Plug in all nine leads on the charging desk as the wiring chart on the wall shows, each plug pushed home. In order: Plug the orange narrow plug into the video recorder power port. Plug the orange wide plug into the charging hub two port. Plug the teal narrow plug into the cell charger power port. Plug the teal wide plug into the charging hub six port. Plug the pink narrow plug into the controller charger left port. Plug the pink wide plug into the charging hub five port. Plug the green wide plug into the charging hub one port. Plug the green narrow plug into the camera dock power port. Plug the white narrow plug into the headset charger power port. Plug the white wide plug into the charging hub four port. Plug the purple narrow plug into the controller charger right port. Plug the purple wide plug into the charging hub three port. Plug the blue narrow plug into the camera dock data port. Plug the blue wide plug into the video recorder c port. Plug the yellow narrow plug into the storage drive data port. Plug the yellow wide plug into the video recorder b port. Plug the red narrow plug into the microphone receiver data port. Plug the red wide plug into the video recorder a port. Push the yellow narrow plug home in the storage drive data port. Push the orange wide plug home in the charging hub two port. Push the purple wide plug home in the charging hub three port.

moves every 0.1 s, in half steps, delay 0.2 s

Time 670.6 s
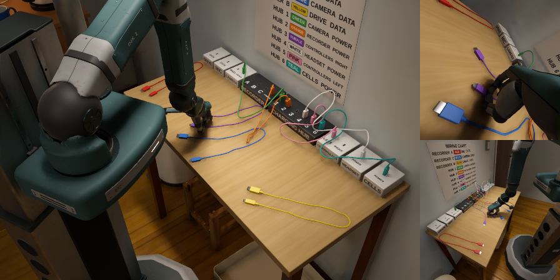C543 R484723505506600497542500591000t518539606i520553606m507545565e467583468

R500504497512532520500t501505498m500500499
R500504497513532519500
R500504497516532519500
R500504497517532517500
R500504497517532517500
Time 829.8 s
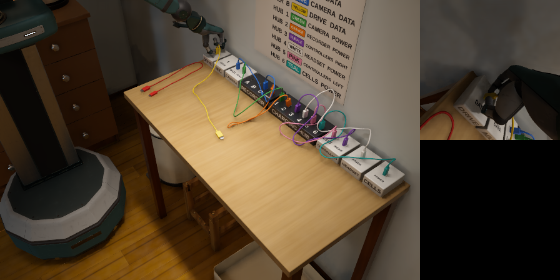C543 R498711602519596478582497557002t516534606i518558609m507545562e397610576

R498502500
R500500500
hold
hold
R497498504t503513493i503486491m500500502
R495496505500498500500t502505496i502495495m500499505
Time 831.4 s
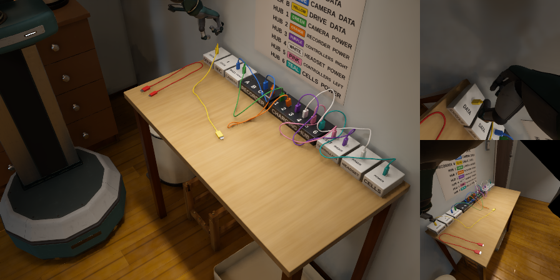C543 R494696605517595472576505565014t517527606i517568607m506544574e395595577

R482484486476472516500
R480488486479472514500
R478492487479472514500
R478494487481470514500
R478496485481470514500
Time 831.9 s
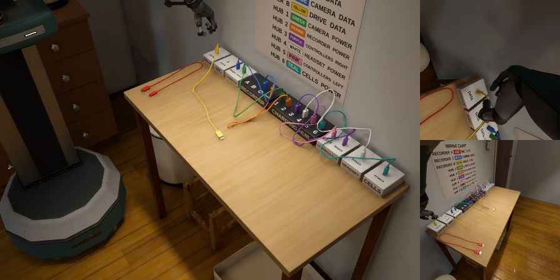C543 R489692601514589457554529579014t517527606i517568607m506544574e394594577

R477498485482470517500
R477500485482470517500
R477502485485470515500
R477504483487470516500
R475504483486468518500
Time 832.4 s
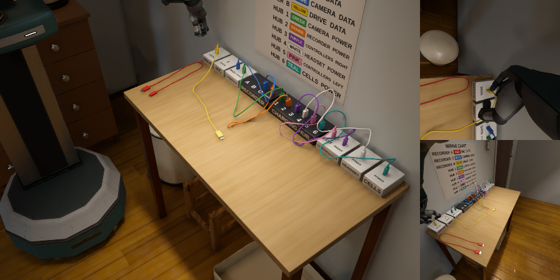C543 R483692597516583447525548584014t517527606i517568607m506544574e394594577

R474504487488468518500
R474504489489468516500
R474506489491468516500
R475506491490468518500
R475506493492468519500
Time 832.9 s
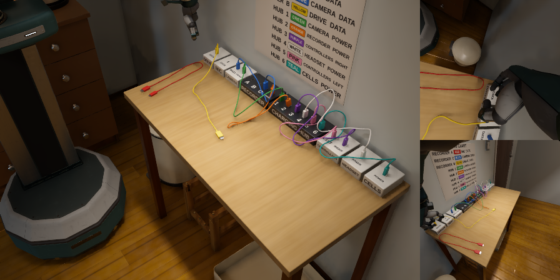C543 R476693593521580444492559581014t517527606i517568607m506544574e394595578

R475504495494468517500
R473504494494468517500
R472506496496468520500
R474506499496466520500
R473506501498466520500
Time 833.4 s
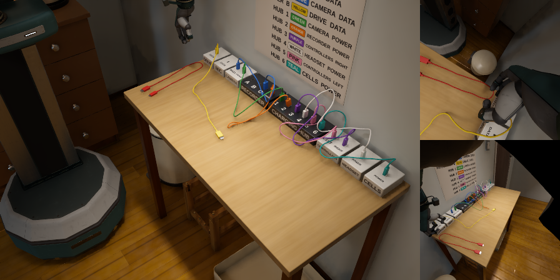C543 R470694592525580446459559569014t517527606i517568607m506544574e395598578

R473506501498468518500
R473506501500468518500
R473506501500468520500
R473506503500468520500
R471508504502468519500
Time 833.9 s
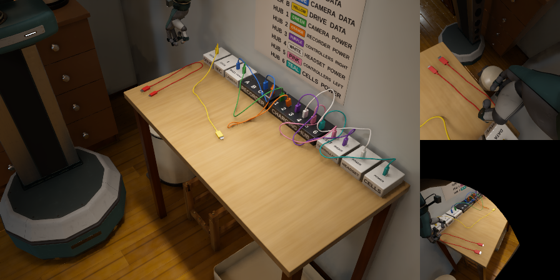C543 R463696592526584453430550551014t517527606i517568607m506544574e395600580

R471506504502468519500
R473506505504468521500
R473506505504470521500
R473506505506470522500
R473508503506470522500
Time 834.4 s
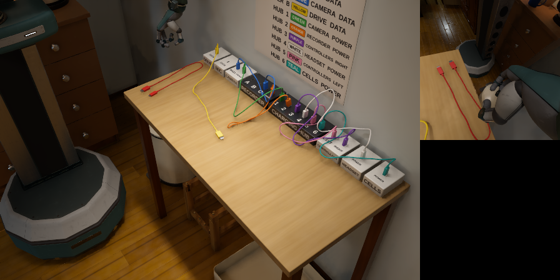C543 R455698594523590463410534528014t517527606i517568607m506544574e395603582

R473508503508470522500
R473506505508470522500
R471506504508472522500
R473506505510472522500
R473506505510472522500
